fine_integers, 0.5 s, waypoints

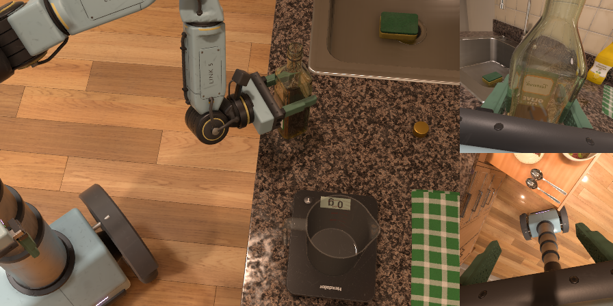R 421 3 422, 0 0 -100, 0 -100 0, 110. L 333 644 143, 21 97 -12, 98 -21 -1, 62. Camera 860 122 1314, -38 24 -89, 61 79 -5
42147,269,42217,-31409,-10,3,11000,33343,64386,14274,-14631,-11711,-12956,6155

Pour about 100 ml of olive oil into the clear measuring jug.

42128,257,42222,-31410,-4,5,11000,33861,64204,16298,-15004,-11155,-12731,5167
